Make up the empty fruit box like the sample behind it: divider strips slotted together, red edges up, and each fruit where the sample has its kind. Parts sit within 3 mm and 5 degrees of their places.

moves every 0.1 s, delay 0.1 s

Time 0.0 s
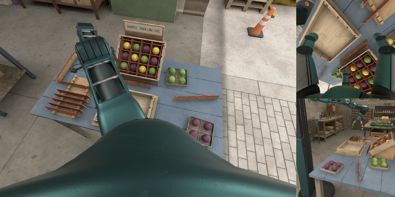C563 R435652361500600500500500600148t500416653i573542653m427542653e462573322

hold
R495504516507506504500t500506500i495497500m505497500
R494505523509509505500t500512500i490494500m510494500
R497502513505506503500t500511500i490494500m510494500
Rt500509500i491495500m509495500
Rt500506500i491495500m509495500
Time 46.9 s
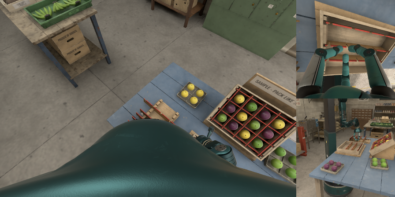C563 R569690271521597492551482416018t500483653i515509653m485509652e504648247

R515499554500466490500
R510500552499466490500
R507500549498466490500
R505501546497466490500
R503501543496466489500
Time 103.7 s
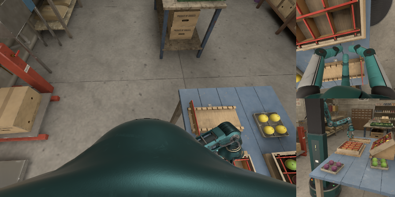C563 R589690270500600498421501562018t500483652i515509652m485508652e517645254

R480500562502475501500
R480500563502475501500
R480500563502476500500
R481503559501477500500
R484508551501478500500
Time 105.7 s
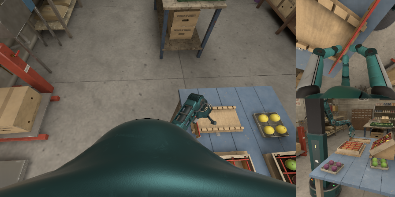C563 R574704322499600500400499498024t500480652i518510653m482510652e517642269

Rt500505500i496497500m504498500
hold
Rt500505500i495497500
Rt500505500i495497500m504498500
R500500500t500505500i495497500m504498500
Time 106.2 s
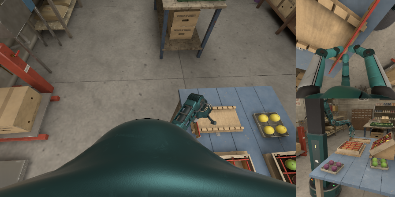C563 R574704322500600500400500498015t500485652i514508653m486508652e516642269

Rt500505500i495497500m504498500
Rt500501500i499499499m504498500
Rt500499500i500500499m504497500
Rm505497500
Rm505497500
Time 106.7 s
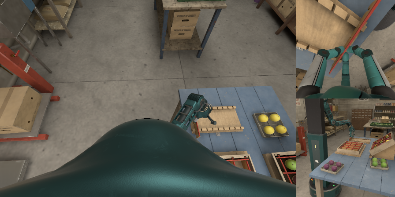C563 R574704322500600500400500498008t500487653i511506653m490506653e517642269

Rm506497499
Rt500510496i490494495m511494493
Rt500518490i480489487m520488484
Rt500524485i474485480m526485477
R500493500t500523486i477487482
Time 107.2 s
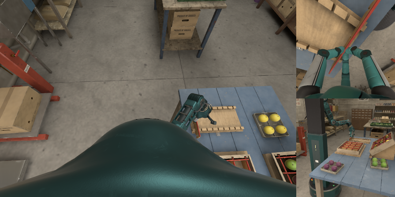C563 R574704322500600500400500498001t500488652i506504650m494503652e517642269

R501480500
R501465499
R502451497
R505453483500504500500
R510470461500513500500
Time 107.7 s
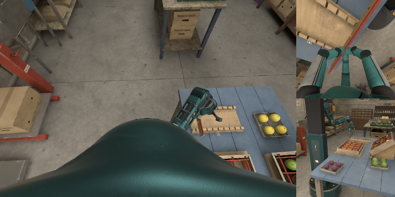C563 R575687320500600500400500498000t500489652i506503650m494503652e517642269

R514487445500519500500
R516496439500521501500
R517500438499521501500
R517501438499521500500
R517501439499521500500
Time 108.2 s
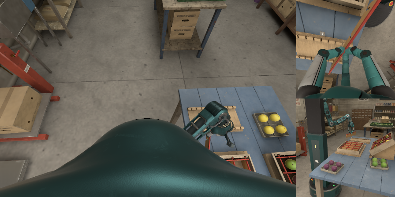C563 R583681290500600501406499534000t500489652i506503650m494503652e516645259

R517501438499521500500
R517500438499521500500
R517500438499521500500
R518500438499520500500
R518501438499520500500
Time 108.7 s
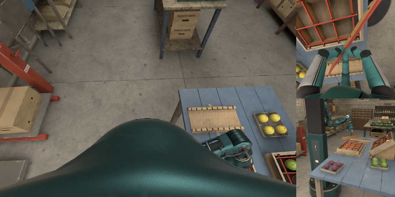C563 R591681256500600501426499568000t500489652i506503650m494503652e518645251

R517501439499521500500
R517500439499521500500
R518500438498521500500
R518500438498521500500
R517500438499520499500
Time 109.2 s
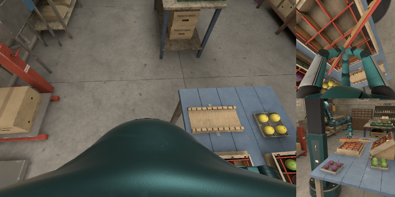C563 R600681222499600501458499591000t500489652i506503650m494503652e528642243

R517500438499520499500
R517502441499520500500
R516505447499520500500
R511509460499515500500
R506514479
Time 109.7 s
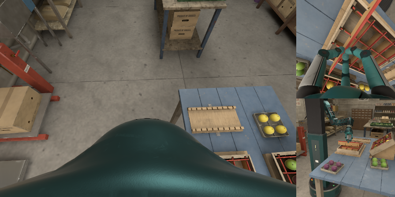C563 R608683191500600501494499600000t500489652i506503650m494503652e544633230

R503514492
R501509498499500499500
R500504500
R500502500
hold
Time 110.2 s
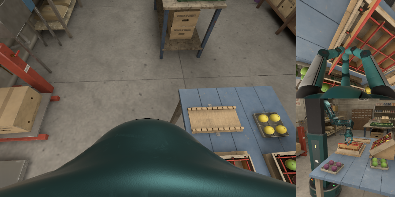C563 R609688187500600500497500600000t500489652i506503650m494503652e547631227

hold
hold
R500501501499500499500
R501503502497501498500
R501504502497501498500
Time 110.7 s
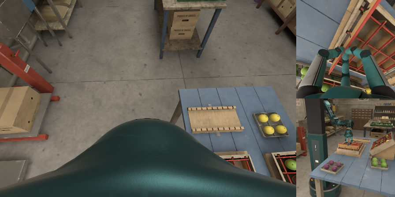C563 R609689187501600499497501600000t500489652i506503650m494503652e546631227

R500505502498500498500
R499507501
R499508500
R499510499500500501500
R500511500500500502500
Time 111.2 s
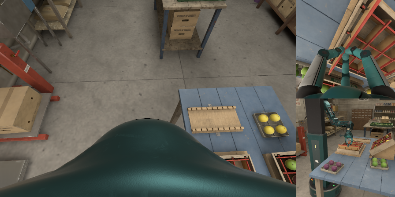C563 R609692187503600496497504600000t500489652i506503650m494503652e545632229

R501513500500500502500
R502514500500500502500
R500513500
R500510500
R499506500
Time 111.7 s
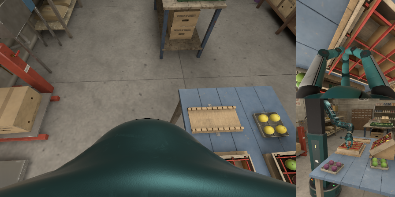C563 R609700187499600497497503600000t500489652i506503650m494503652e548630228

hold
hold
Rm525486480
Rt500516491i485491489m518490486
Rt500504497i498499498m503498496
Rt500495500i508504502m492505500
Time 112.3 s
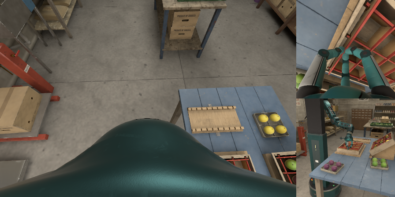C563 R609701187500600496497504600000t500488652i506503650m494503652e548630228

Rt500495500i509505503m491505501
Rt500495501i510506503m490506502
Ri505503501m495503501
Rt500499500i501501500
R500498500m501500500
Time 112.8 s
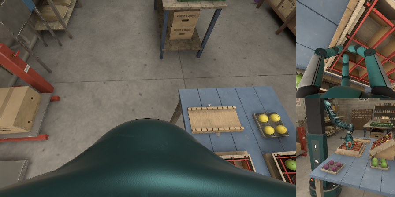C563 R609701187500600496497504600019t500482653i516509652m484509652e548630228

R500489501t500501500
R497480502
R486477506
R475479512
R474488513
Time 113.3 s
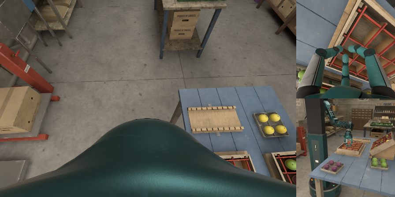C563 R605692189500600496498504600018t500483653i515509652m485509653e544633230

R480496511
R489500506
hold
hold
hold
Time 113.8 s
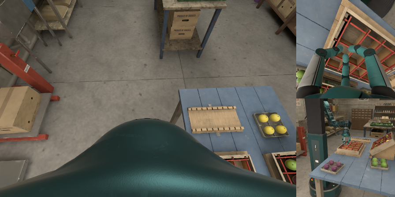C563 R598690193500600496497504600018t500483653i515509652m485509652e535638233

hold
B498500495
B493500486
B488500477
B483500471
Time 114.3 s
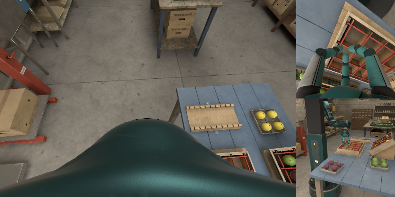C563 R598690192500600496497504600018t500483653i515509652m485509652e536638233

B479501464
B475501456
R499500498 B472501450
B468501443
B466501436
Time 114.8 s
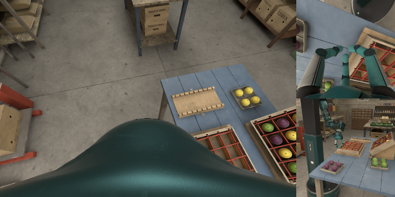C563 R598690192500600496497504600018t500483653i515509652m485509652e535638235

B464502431
B462502426
B460502424
B460502422
B461503421
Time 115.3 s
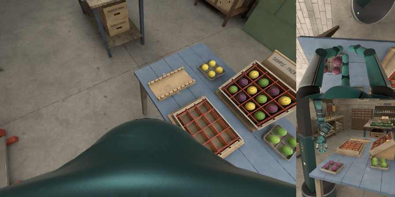C563 R598690193500600496497504600018t500483653i515509652m485509652e535638236

B462503422
B463502427
B464502431
B466502433
B470502439
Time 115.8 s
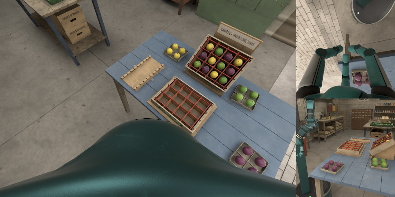C563 R598690193500600497497503600018t500483653i515509652m485509652e535638236

B474502447
B477501455
B481501464
B486501472
B491501480
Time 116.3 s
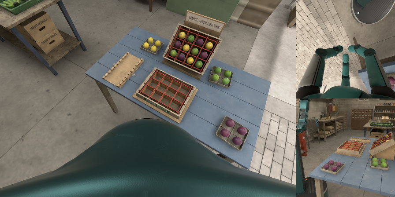C562 R598690193500600497497503600018t500483653i515509652m485509652e535638234

R500500502 B495501489
R500500503 B501500492
B510500487
B519500474
R500499502 B527499460
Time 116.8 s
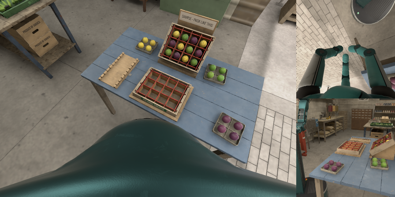C562 R598691194500600497497503600018t500483653i515509652m485509652e535638233

B535498448
B542498441
R500500501 B549497435
B554496427
R500500501 B558495422
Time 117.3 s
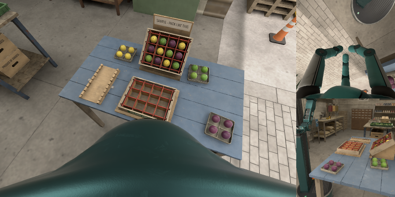C562 R598690193500600497497503600018t500483653i515509652m485509652e535638232

B561495420
B562495421
B562494421
B560494422
B558495428
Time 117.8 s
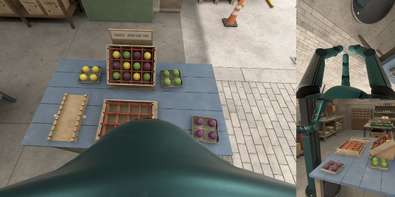C563 R598690192500600496497504600018t500483653i515509652m485509652e536638230

B554496435
B549496441
B542497448
B535497459
B527498469
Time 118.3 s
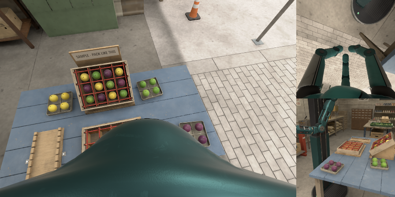C563 R598690192500600496497504600018t500483653i515509652m485509652e535638230

B518498480
R500500499 B509498491
R500500499
hold
hold
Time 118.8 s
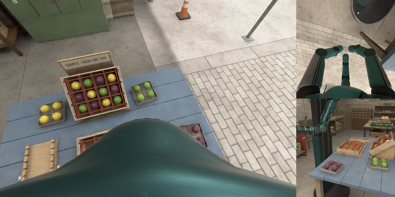C563 R598690193500600496497504600018t500483653i515509652m485509652e535638233

hold
hold
hold
hold
hold
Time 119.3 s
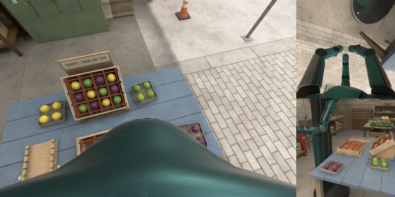C563 R598690193500600496497504600018t500483653i515509652m485509652e535638233

R491500513500494500500t500497500i503501500m497501500 B500500500
R481500528500487500500t500491500i507504500m493504500
R471500541500482501500t500486500i512507500m488507500
R465500550501479501500t500483500i515509500m485509500
R463500554501477501500t500487499i513507500m487507500
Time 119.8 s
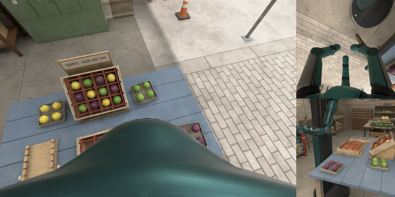C563 R589690207500600496476504597037t500472653i523513652m477513652e524644239

R463500553501476501500
R463501553501476501500t500497500
R463501553501476501500
R464500553501476501500
R464500554502476501500
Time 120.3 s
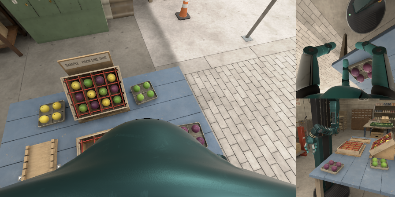C563 R569690236500600496436503577060t500462653i533519652m467519652e496648245

R463501555502476501500
R463501554502476501500
R463501553501476502500
R464501554501476502500
R464501555502476501500
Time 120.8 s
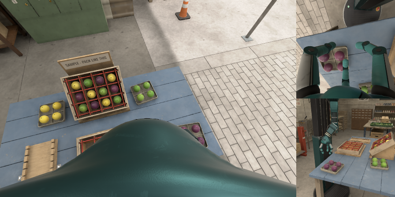C563 R550690266501600496409502541060t500462653i533519652m467519652e484646235

R463501555502476502500
R463501555502476502500
R463500555501476502500
R463500555501476501500
R463501555501477501500
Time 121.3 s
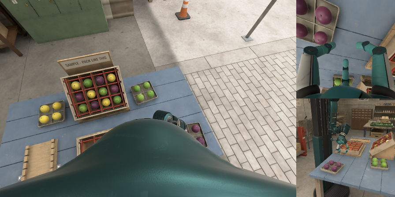C563 R530690296501600498400501496060t500462653i533519652m467519652e494647233

R463501556501477502500
R463500556501476502500
R463500556501476501500
R462500556501476501500
R463499555501476501500
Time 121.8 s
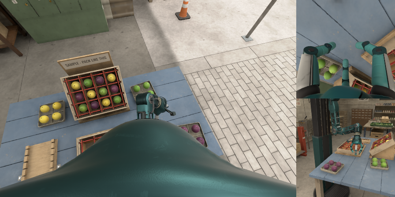C563 R510690326501600498412500453060t500462653i533519652m467519652e498648252

R463499555502476501500
R463500555502476501500
R464501554501477501500
R470507545501480501500
R477514534501484501500
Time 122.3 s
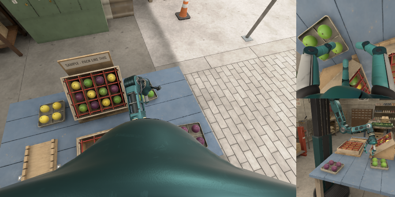C563 R491691355501600499441500419060t500462653i533519652m467519652e493643275

R487520520501491501500
R495521508
R499514502
hold
hold
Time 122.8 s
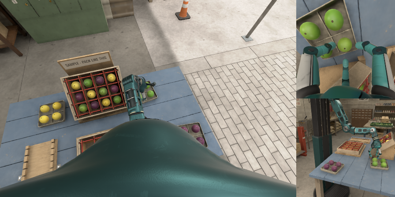C563 R486700362500600500450500413060t500462653i533519652m467519652e491639282

hold
R500511502
R500520503
R500520502
R500516501
R500509500
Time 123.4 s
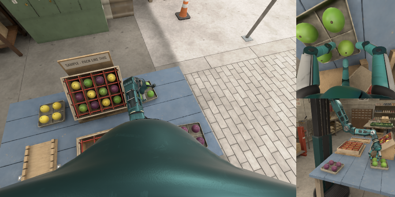C563 R486706363500600500450500413060t500462653i533519652m467519652e490638284

hold
hold
Rt500503500i498499500m502499500
Rt500505500i496498500m504497500
Rt500505500
Rt500505500i496498500m504497500
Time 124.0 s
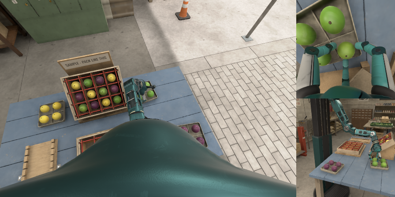C563 R486708363500600500450500413054t500465653i531518652m469518652e490638284

Rt500505500i496498500m504497500
Rt500505500i496498500m504498500
Rt500503499i497498499m503498499
Rt500509497i489494496m511494496
Rt500515494i482490492m519489492
Rt500517493i480488491m521488490
R500498500
R500487500t500515494
